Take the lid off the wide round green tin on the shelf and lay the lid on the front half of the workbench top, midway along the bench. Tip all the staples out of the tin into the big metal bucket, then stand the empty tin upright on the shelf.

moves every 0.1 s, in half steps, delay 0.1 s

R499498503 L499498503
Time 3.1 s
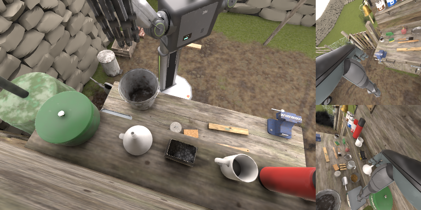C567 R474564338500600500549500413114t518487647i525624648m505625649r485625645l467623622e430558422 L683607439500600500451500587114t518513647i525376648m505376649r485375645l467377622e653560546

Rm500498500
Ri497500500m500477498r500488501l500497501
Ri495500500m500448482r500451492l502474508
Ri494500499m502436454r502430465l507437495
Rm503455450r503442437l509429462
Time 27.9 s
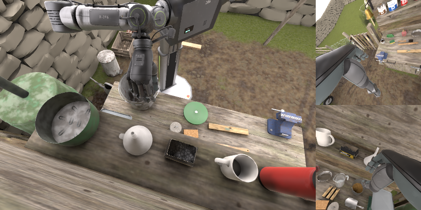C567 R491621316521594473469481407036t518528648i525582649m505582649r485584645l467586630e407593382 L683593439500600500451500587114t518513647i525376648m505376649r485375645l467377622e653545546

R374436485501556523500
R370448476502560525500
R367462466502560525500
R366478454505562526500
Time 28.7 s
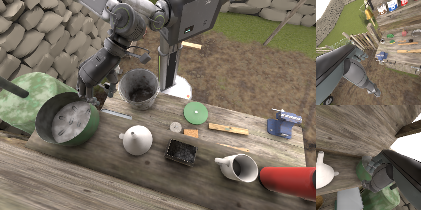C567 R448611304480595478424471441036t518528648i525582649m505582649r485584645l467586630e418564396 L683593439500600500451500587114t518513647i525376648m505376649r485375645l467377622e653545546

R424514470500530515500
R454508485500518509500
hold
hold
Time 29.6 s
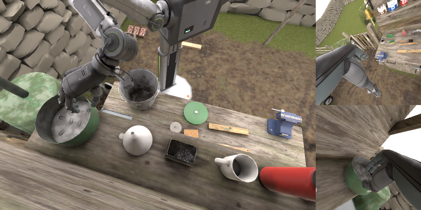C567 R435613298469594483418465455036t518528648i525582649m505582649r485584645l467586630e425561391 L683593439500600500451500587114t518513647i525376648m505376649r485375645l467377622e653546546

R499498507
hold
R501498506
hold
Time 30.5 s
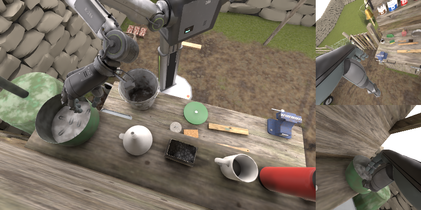C567 R435617299468593483418464455030t518532648i525579649m505579649r485580645l467582630e424562390 L683593439500600500451500587114t518513647i525376648m505376649r485375645l467377622e653546546

R500580504t500505499i500496499m500499499r500499500
R500580504t499501500i500500499m499500500
R500570504t500502500i500499500m500499500
R500554504t500506499i500497500m500498500
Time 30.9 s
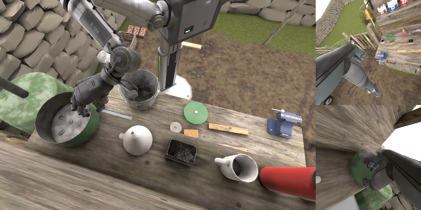C567 R435630299468593483418464455026t518534647i525577648m504578649r485579645l467582630e424566386 L683593439500600500451500587114t518513647i525376648m505376649r485375645l467377622e653546546

R500532504t501511497i500494499m500497499
Rt500498501i500502501m500501501
R500502504i500505501m500502501
hold
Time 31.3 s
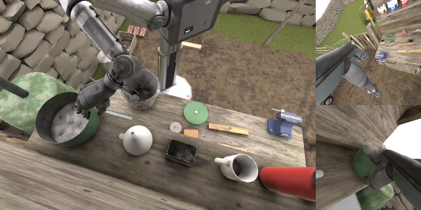C567 R435634299468593483418464455024t518536648i525577649m505578649r485579645l467582630e424567385 L683593439500600500451500587114t518513647i525376648m505376649r485375645l467377622e653546546

hold
Rt500503500i500495500m500496500r500496500l500496500
Rt500506500m500494500r500495500l500495500
Ri500494500m500494500r500495500l501495500
Rt500505500i500494500m500494500r500495500l501499500
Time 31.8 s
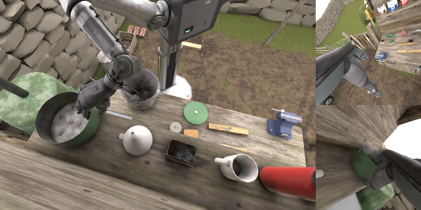C567 R435635299468593483418464455018t518538648i525574649m505574649r485575645l467578630e424567385 L683593439500600500451500587114t518513647i525376648m505376649r485375645l467377622e653546546

Rt500504500i500494500m500494500r500495500
Rt500504500i500494500m500494500r500495500l500501500
Rt500505500i500494500m500494500r500495500
Rt500505500i500499500m500494500r500495500
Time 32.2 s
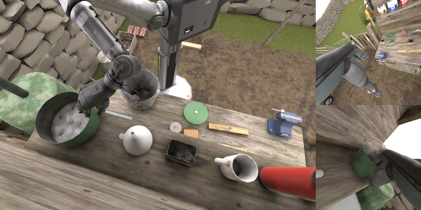C567 R435635299469593483418464455007t518543648i525568650m505566650r485569645l467578630e424567385 L683593439500600500451500587114t518513647i525376648m505376649r485375645l467377622e653546546

Rt500509497i500494497m500498498r500494500
R500498504498500501500t503527488i499485493m501495496r500494500l500499500
R500498504t505541478i498477490m501491494l500497500
Rt504533484i499484494m500493497
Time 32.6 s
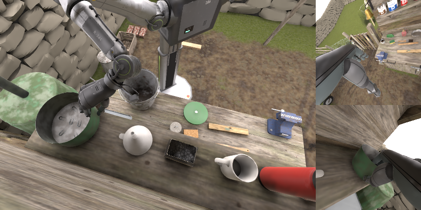C567 R435635299469594483418465455000t519546648i525563648m505562648r485563645l467578630e424567385 L683593439500600500451500587114t518513647i525376648m505376649r485375645l467377622e653546546

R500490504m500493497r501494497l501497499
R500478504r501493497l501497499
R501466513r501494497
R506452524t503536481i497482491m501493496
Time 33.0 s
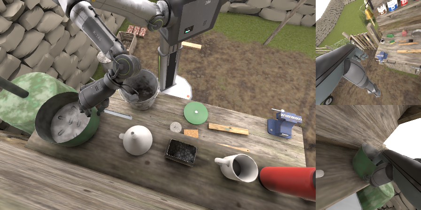C567 R435634299470594483418465455000t519547647i527563649m505561648r485561645l468574629e423567386 L682593439500600500451500587114t518513647i525376648m505376649r485375645l467377622e653546546

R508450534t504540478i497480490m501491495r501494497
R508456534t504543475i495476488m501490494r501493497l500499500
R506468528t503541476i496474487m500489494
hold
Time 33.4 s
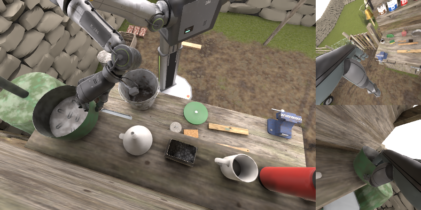C567 R436628302470594483418465455000t521550646i523565649m506561648r485559644l468573629e419569388 L682593439500600500451500587114t518513647i525376648m505376649r485375645l467377622e653546546

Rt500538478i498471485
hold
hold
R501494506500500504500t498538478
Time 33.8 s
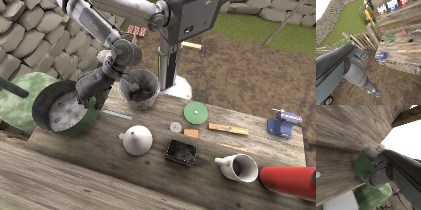C567 R436626303470594483418465455000t523551646i524565649m504560647r485558644l467573629e418570388 L683593439500600500451500587114t518513647i525376648m505376649r485375645l467377622e653546546

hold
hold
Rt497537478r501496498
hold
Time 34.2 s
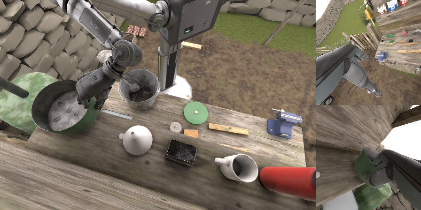C567 R436626304469594483418465455000t523551646i524565649m504560647r485557644l467573629e419569388 L682593439500600500451500587114t518513647i525376648m505376649r485375645l467377622e653546546

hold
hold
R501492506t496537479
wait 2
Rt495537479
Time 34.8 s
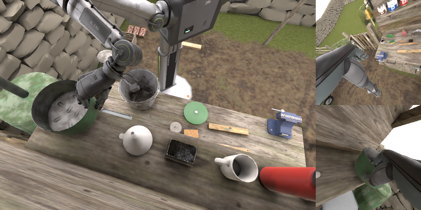C567 R437626304469594483418465455000t523551645i524565649m504560647r486557644l467573629e419569389 L682593439500600500451500587114t518513647i525376648m505376649r485375645l467377622e653546546

hold
hold
R515488513500494504500t494536479
R535480524502486505500
R567464543507472506500
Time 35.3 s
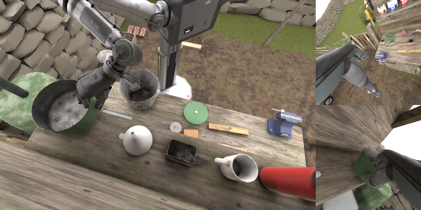C567 R438625304469593483420464453000t522551646i524565649m504560647r486557644l467573629e419568389 L682593439500600500451500587114t518513647i525376648m505376649r485375645l467377622e653546546

R591452558511458504500
R613444573511446506500t493536479
R622440584511438506500
R624442588511434504500
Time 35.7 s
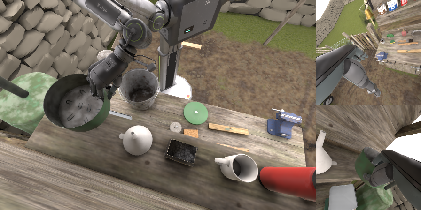C567 R455618314472594480436466431000t522551646i524565649m504560648r486558644l467573629e421561397 L683593439500600500451500587114t518513647i525376648m505376649r485375645l467377622e653546546

R622446589510432502500t492536479i499470484
R616454585508430503500
R613460579507430501500
R609470570506430499500
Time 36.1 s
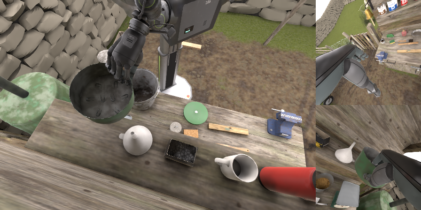C567 R472611325478595476462469413000t522551646i524565649m504560648r486558644l467573629e421556406 L683593439500600500451500587114t518513647i525376648m505376649r485375645l467377622e653545546

R607478560506430499500
R605490546504428500500
R603498531504428498500
R601508517502428499500
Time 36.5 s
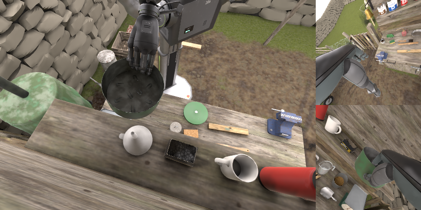C567 R492608335488596473503473404000t522551646i524565649m504560648r486558644l467573629e422552416 L683593439500600500451500587114t518513647i525376648m505376649r485375645l467377622e653545546

R599516507499428498500
R598526501497430499500
R597534497497430499500
R592544497495430498500
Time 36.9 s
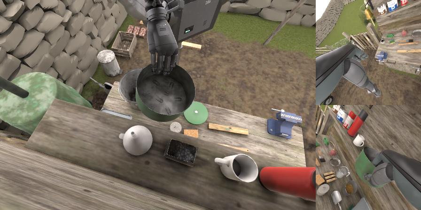C567 R506612335498596472536474410000t522551646i524565649m504560648r486558644l467573629e422552415 L683593439500600500451500587114t518513647i525376648m505376649r485375645l467377622e653545546

R587552499495428498500
R579562500494428496500
R571572502491428495500
R559582505490428493500
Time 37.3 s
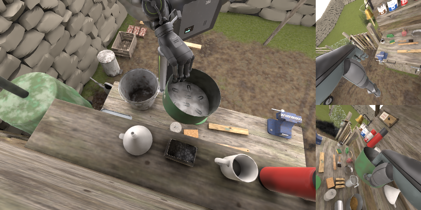C567 R521621334508596472568474431000t522551646i524565649m504560648r486558644l467573629e426551408 L683593439500600500451500587114t518513647i525376648m505376649r485375645l467377622e653545546

R549590507490430493500
R535596511490430491500
R521600513488430492500
R506600515486430489500e486562414
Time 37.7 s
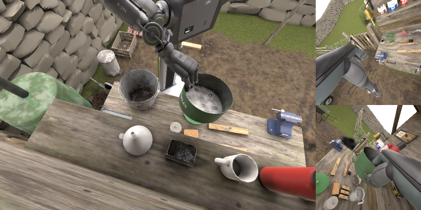C567 R531639335523594474590469468000t522551646i524565649m504561648r486558644l467573629e429556393 L683593439500600500451500587114t518513647i525376648m505376649r485375645l467377622e653545546

R490600517484432488500
R476598519481432486500
R462598523477430486500
R451584523472436486500
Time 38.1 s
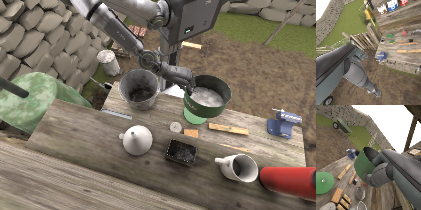C567 R530653337536590476593464501000t521551646i524565649m504561648r485559644l467573629e428563384 L683593439500600500451500587114t518513647i525376648m505376649r485375645l467377622e653546546

R443574525467440484500i499470484r501493497
R437564525464444483500
R430558529461446480500
R425552528460448478500
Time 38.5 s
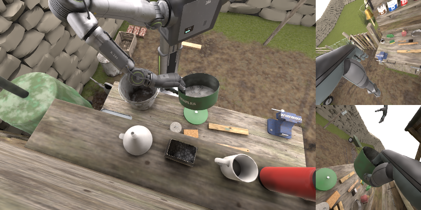C567 R522665340551582475583460539000t521551646i524565649m504561648r485559645l467573629e423575377 L683593439500600500451500587114t518513647i525376648m505376649r485375645l467377622e653546546

R422548532457450477500
R420542531457452477500
R420540531455454476500e439584525
R420536531454456474500e449572524
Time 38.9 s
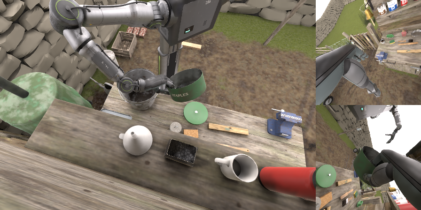C567 R511673345568569473563465569000t521550646i524565649m504561648r485560645l467573629e411590379 L683593439500600500451500587114t518513647i525376648m505376649r485375645l467377622e653546546

R419536533453458473500e460560524
R420532533452460471500i498472485r501493496e455570533
R420530531453462468500e450584539
R424524527456466469500r502491495l499500500e453586542
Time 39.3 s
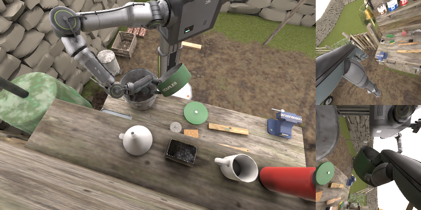C567 R498679349583550475539479590000t521550646i525565649m504562648r485561645l467573629e403602384 L683593439500600500451500587114t518513647i525376648m505376649r485375645l467377622e653545546

R432520523461472471500r502489494e460582539
R447512519470478476500e471564528
R464506513479484483500e480550520
R482500510489492490500e490532511
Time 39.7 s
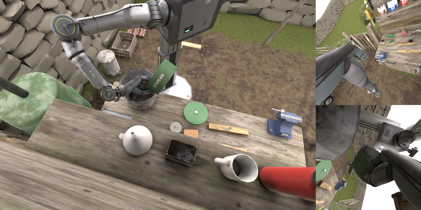C567 R488683352593531481522495597000t521550646i525565649m504562648r484561645l467573629e396614390 L682593439500600500451500587114t518513647i525376648m505376649r485375645l467377622e653545546

Re496518506
R500494504e498512501
Re500508500
R500494504503500497500e498508501
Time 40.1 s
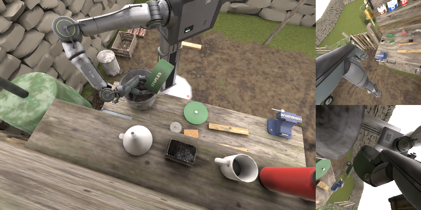C567 R486683353594528482519498598000t521550646i525565649m504562648r484561645l466573629e394616391 L683593439500600500451500587114t518513647i525376648m505376649r485375645l467377622e653545546

hold
hold
hold
R493494505497498493500
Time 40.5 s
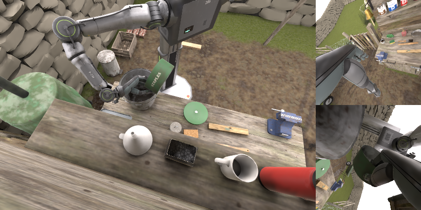C567 R486683353594528482519498598000t521550646i525565649m504562648r484561645l466573629e395616391 L682593439500600500451500587114t518513647i525376648m505376649r485375645l467377622e653545546

R484494507493494488500
R471492508487490480500r503488494l499499500
R462492512482488475500
R460490513480490469500
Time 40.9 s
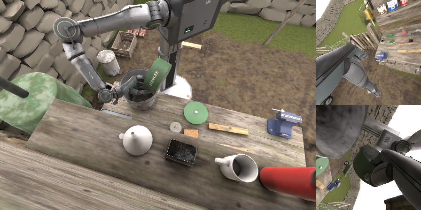C567 R484682353597520484516502599000t521550646i525565649m504562648r485561645l466573629e394619392 L683593439500600500451500587114t518513647i525376648m505376649r485375645l467377622e653545546

R465488515478492466500
R472486516481496462500
R477484517482500460500
R479482516484502459500
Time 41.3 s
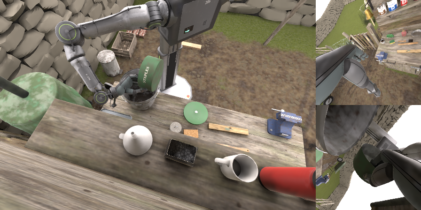C567 R478680355599500487513512599000t521550646i525564649m504562648r485562645l466573629e391625396 L682593439500600500451500587114t518513647i525376648m505376649r485375645l467377622e653545546

R478480514484502459500i497474486l502498500
R477480512485500461500
R477478512483500462500
R481478511483500462500
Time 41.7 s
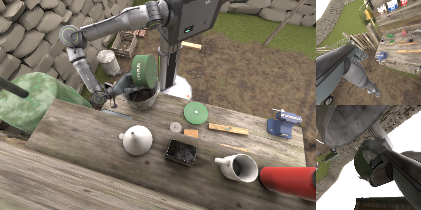C567 R474676357597477488517518597000t521549646i526563648m504562648r485562645l468571629e389634401 L682593439500600500451500587114t518513647i525376648m505376649r485375645l467377622e653545546

R484478509482502460500i497476488r502487493l500499500
R486480508484502459500
R488480507485500461500
R488480507485500461500i498475487l500499500
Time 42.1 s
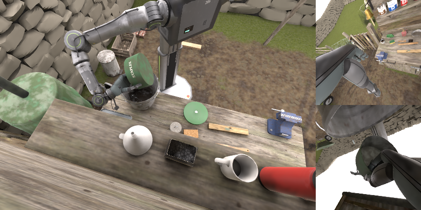C567 R470672358588452492522525594000t520548647i524563648m504561648r484560644l467570629e389647405 L682593439500600500451500587114t518513647i525376648m505376649r485375645l467377622e653545546

R490480507484500463500
R492484506486502469500
R493486505490500476500
R497490503495500485500
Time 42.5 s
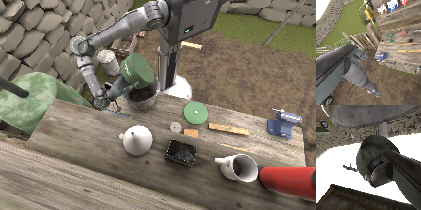C567 R468669359578438496527528592000t520547647i525562648m504561648r484560644l467569629e390654406 L682593439500600500451500587114t518513647i525376648m505376649r485375645l467377622e653545546

hold
hold
R502496504503500501500
hold
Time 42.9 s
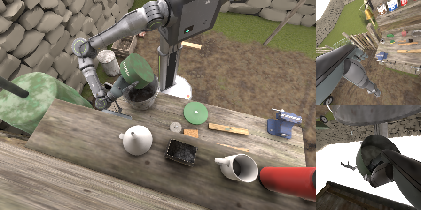C567 R467668359575434498528529592000t520547647i525562648m504561648r484560644l467569629e391658406 L682593439500600500451500587114t518513647i525376648m505376649r485375645l467377622e653545546

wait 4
R503496503
hold
hold
hold
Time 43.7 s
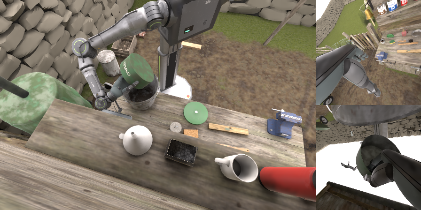C567 R468668359576435497528529592000t520547647i525562648m504561648r484560644l467569629e391657406 L682593439500600500451500587114t518513647i525376648m505376649r485375645l467377622e653545546

R514492496508502503500t494541477i498476488m501491495r503488493l501499500
R527486488514504507500
R550474474526508515500
R570466461537510521500i499475486r503490494l500499500
R594454446551512526500
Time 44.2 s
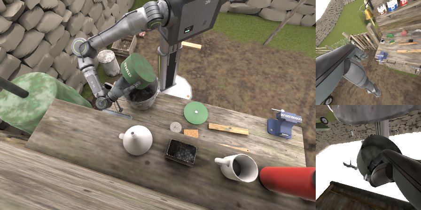C567 R471667356578437492529524593000t519547647i524563648m504561647r484559643l468568629e391656405 L682593439500600500451500587114t518513647i525376648m505376649r485375645l467377622e653545546

R611446434562516532500
R623440427568518536500i498476488r502491495l500499500
R627436425571518537500
R623436427571520539500
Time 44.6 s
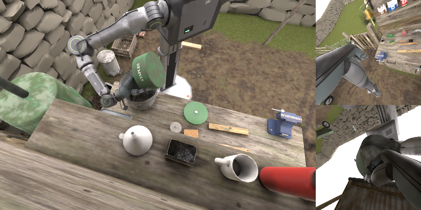C567 R488660345585456470534502594000t519547647i525562648m504561647r485560643l467567629e391648400 L682593439500600500451500587114t518513647i525376648m505376649r485375645l467377622e653545546

R616434432573520538500i497478489m502490495l500499500
R607434436571522539500i497479489l496500500
R600436443571524537500
R588436451569526538500m500492496l497499500
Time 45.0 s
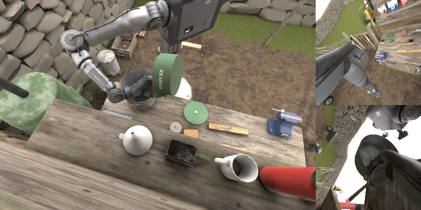C567 R507652331586492450547475585000t519547647i526561648m506561648r485561644l466567630e394632391 L682593439500600500451500587114t518513647i525376648m505376649r485375645l467377622e653545546

R577440457567528538500l499497500
R565446465564528537500
R555452471562530536500r502491495l501495499
R545456478557532532500
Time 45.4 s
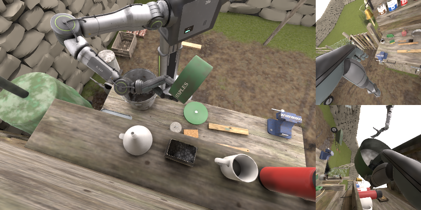C567 R521644321574535442568458561000t518547647i526562648m506561648r486559643l464567630e405599382 L683593439500600500451500587114t518513647i525376648m505376649r485375645l467377622e653545546

R539456485554536529500i497477488r501493496l503495499
R534454492551540526500r500495497l503495499
R530448500550548524500
R522440510548554520500
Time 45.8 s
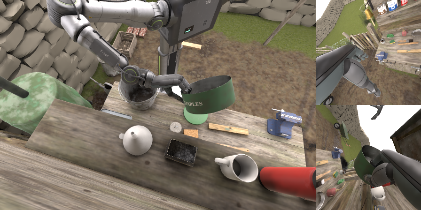C567 R527640318556562445583457536000t519548646i526563649m506561648r486558642l465566631e414581382 L683593439500600500451500587114t518513647i525376648m505376649r485375645l467377622e653545546

R509434520547562517500t495539478i497475487l503494498
R495430528542566512500e518436556 Le500498496
R478428534536570508500
R460428539533574505500i497474486r501496498l504495498
